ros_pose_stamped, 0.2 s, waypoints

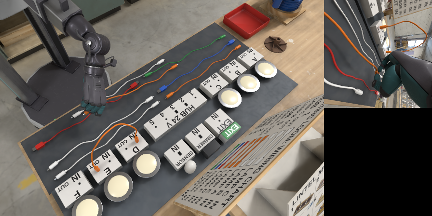R 588 -261 67, -37 -51 -78, 84 -54 -4, 0, tips 18 36 105, 19 56 103, 7 32 71, -8 28 67, -17 29 61. Base. Camera 984 -482 769, -22 44 -87, 89 46 1
pose: {position: {x: 0.5876, y: -0.2606, z: 0.0670}, orientation: {x: 0.825, y: 0.457, z: -0.301, w: 0.140}}
gripper: {position: 0.0000}
thumb: {thumb_x: 0.0177, thumb_y: 0.0361, thumb_z: 0.1051}
index: {index_x: 0.0193, index_y: 0.0563, index_z: 0.1034}
middle: {middle_x: 0.0067, middle_y: 0.0321, middle_z: 0.0709}
ring: {ring_x: -0.0075, ring_y: 0.0277, ring_z: 0.0672}
little: {little_x: -0.0169, little_y: 0.0293, little_z: 0.0612}
base: {forward: 0.0000, left: 0.0000, turn_left: 0.000}

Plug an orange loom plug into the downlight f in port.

pose: {position: {x: 0.5673, y: -0.3100, z: 0.0704}, orientation: {x: 0.835, y: 0.468, z: -0.265, w: 0.120}}
gripper: {position: 0.0004}
thumb: {thumb_x: 0.0195, thumb_y: 0.0525, thumb_z: 0.0931}
index: {index_x: 0.0233, index_y: 0.0401, index_z: 0.0913}
middle: {middle_x: 0.0066, middle_y: 0.0321, middle_z: 0.0708}
ring: {ring_x: -0.0081, ring_y: 0.0278, ring_z: 0.0639}
little: {little_x: -0.0154, little_y: 0.0298, little_z: 0.0636}
